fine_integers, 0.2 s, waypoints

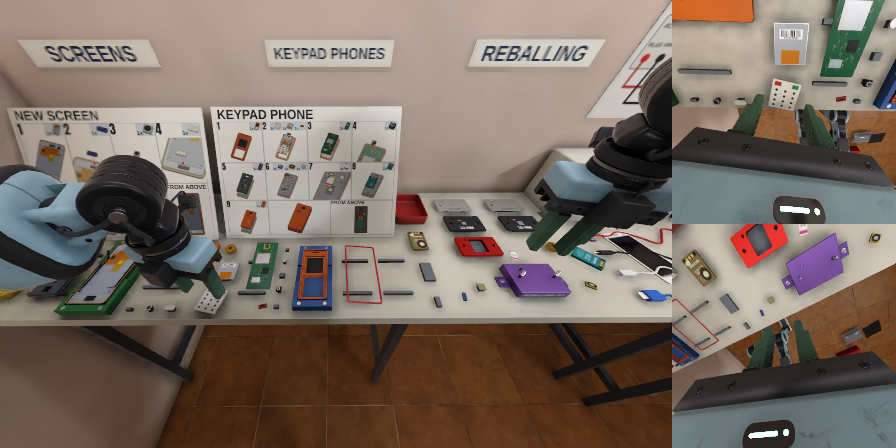R 435 -326 1012, 0 0 -100, -25 -97 0, 28. L 422 242 907, -1 0 -100, -20 -98 0, 54. Base. Head 0 44. Camera 211 0 1271, 72 0 -70, 0 -100 0
43458,-32650,101250,-31141,3983,0,2800,42215,24204,90670,-31256,3135,113,5448,0,0,0,-17,7684

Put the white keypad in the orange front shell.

44445,-40651,99250,-31005,4932,-1,2800,42194,24291,89958,-31279,2943,96,5448,12,18,-1,-31,7682
